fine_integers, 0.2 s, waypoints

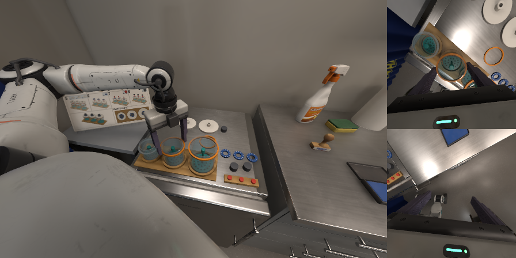R 400 -300 245, 0 0 -100, -11 -99 0, 128. L 333 330 102, 0 0 -100, 97 -23 0, 97. Base. Head 40 42. Camera 134 54 480, 57 48 -67, 64 -76 0
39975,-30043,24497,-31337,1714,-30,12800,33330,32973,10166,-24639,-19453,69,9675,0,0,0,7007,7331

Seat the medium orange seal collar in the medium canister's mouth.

39996,-30049,24506,-31339,1714,-26,12800,33370,33010,10066,-24648,-19451,36,11175,-6,-2,1,6989,7331
